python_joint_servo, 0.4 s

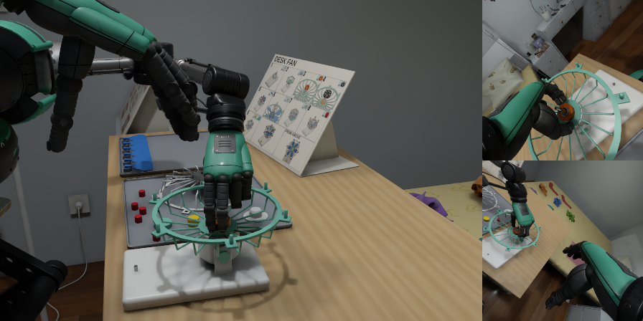R joints 106 79 -51 126 -80 89 -154, 419 -239 322, 0 0 -100, 91 42 0, 96, tips 15 -12 123, 21 106 124, 4 106 125, -13 107 122, -28 104 102. L joints 102 39 -89 101 106 -58 -30, 489 5 107, -1 2 -100, -5 100 2, 46, tips 15 -16 124, 23 -78 125, 6 -77 126, -10 -40 66, -22 -39 60. Torso joints 161. Base. Camera 540 -647 442, -2 94 -34, 100 2 -1
right.servo_j([1.847, 1.377, -0.888, 2.196, -1.401, 1.557, -2.696])
right.gripper.move(0.096)
right.move_thumb(0.015, -0.012, 0.123)
right.move_index(0.021, 0.106, 0.124)
right.move_middle(0.004, 0.106, 0.125)
right.move_ring(-0.013, 0.107, 0.122)
right.move_little(-0.028, 0.104, 0.102)
left.servo_j([1.777, 0.684, -1.550, 1.768, 1.857, -1.019, -0.519])
left.gripper.move(0.046)
left.move_thumb(0.015, -0.016, 0.124)
left.move_index(0.023, -0.078, 0.125)
left.move_middle(0.006, -0.077, 0.126)
left.move_ring(-0.010, -0.040, 0.066)
left.move_little(-0.022, -0.039, 0.060)
torso.move(0.161)
base.move(0.000, 0.000, 0.000)

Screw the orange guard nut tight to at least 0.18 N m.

left.servo_j([1.845, 0.738, -1.629, 2.048, 1.213, -0.994, 0.660])
left.move_thumb(0.015, -0.015, 0.124)
left.move_little(-0.021, -0.039, 0.060)
